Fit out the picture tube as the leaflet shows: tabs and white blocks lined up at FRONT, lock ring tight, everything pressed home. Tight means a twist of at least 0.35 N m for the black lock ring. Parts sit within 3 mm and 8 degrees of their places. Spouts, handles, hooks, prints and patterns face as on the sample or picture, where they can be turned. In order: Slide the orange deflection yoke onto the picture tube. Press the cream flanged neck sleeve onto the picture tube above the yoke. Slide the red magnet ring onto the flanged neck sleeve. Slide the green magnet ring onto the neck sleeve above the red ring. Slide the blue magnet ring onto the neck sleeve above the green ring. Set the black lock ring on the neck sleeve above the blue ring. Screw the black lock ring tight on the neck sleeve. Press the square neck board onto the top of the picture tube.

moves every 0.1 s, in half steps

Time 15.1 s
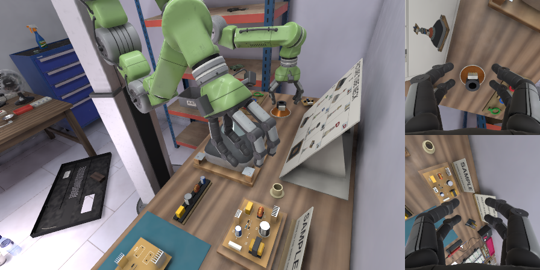C536 R515563325535585460557447438047t518469646i518531647m482531647r482469647e453558396 L574610457500600500402500519070t518543646i518457647m482457647r482543647e505539490

L506498568
L509498564
L506500552
L503498535
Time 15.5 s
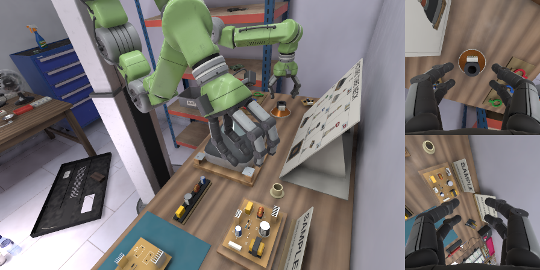C536 R515563325535585460557447438047t518469646i518531647m482531647r482469647e453558396 L576610469500600500402500519070t518543646i518457647m482457647r482543647e504541496

L500500520
hold
hold
hold
L500512500t500495500i500505500m500505500r500495500
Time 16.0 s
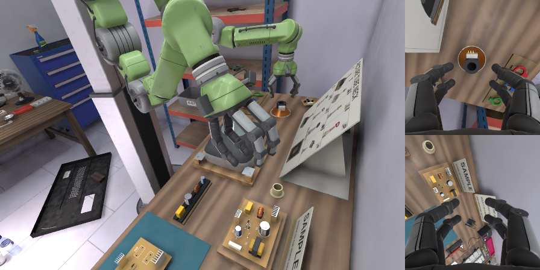C536 R515563325535585460557447438047t518469646i518531647m482531647r482469647e453558396 L576610471500600501402500519070t518543646i518457647m482457647r482543647e504541497

L500528500
L498548499t500495500i500505500r500495500
L498558499t500495500i500505500m500505500r500495500
L499548502t500495500i500505500m500505500r500495500
